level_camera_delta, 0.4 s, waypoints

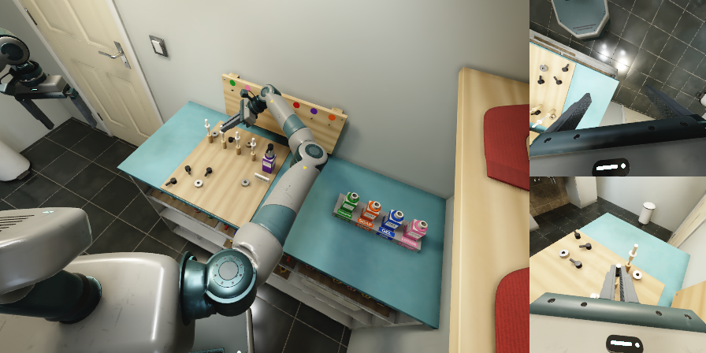R -152 751 772, -76 64 -4, -5 0 100, 10. L -636 587 602, 0 100 0, -99 0 -11, 128. Base. Camera 894, 3 82 57, 100 -4 0

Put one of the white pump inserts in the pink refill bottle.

R503436495500500500497 L500500500500500500500 B500500500
